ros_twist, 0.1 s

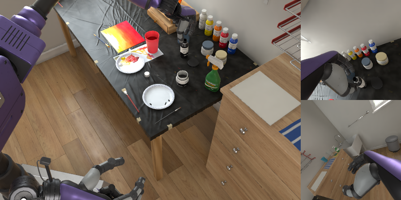R 653 -14 355, 45 82 -35, 81 -54 -22, 73, tips 27 32 218, 41 131 220, 11 131 219, -17 70 115, -37 68 104. L 712 946 164, 0 -1 -100, -34 -94 1, 50, tips 26 -44 218, 41 -120 220, 11 -120 219, -18 -70 116, -37 -69 105. Camera 865 -407 1339, -17 58 -80, 97 22 -5

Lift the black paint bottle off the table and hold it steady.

right_twist: {linear: {x: 0.000, y: 0.000, z: 0.000}, angular: {x: 0.00, y: 0.00, z: 0.00}}
right_gripper: {position: 0.073}
right_thumb: {thumb_x: 0.000, thumb_y: 0.000, thumb_z: 0.000}
right_index: {index_x: 0.000, index_y: 0.000, index_z: 0.000}
right_middle: {middle_x: 0.000, middle_y: 0.000, middle_z: 0.000}
right_ring: {ring_x: 0.000, ring_y: 0.000, ring_z: 0.000}
right_little: {little_x: 0.000, little_y: 0.000, little_z: 0.000}
left_twist: {linear: {x: 0.006, y: -0.001, z: -0.055}, angular: {x: 0.02, y: 0.01, z: -0.03}}
left_gripper: {position: 0.050}
left_thumb: {thumb_x: 0.000, thumb_y: 0.000, thumb_z: 0.000}
left_index: {index_x: 0.000, index_y: 0.000, index_z: 0.000}
left_middle: {middle_x: 0.000, middle_y: 0.000, middle_z: 0.000}
left_ring: {ring_x: 0.000, ring_y: 0.000, ring_z: 0.000}
left_little: {little_x: 0.000, little_y: 0.000, little_z: 0.000}
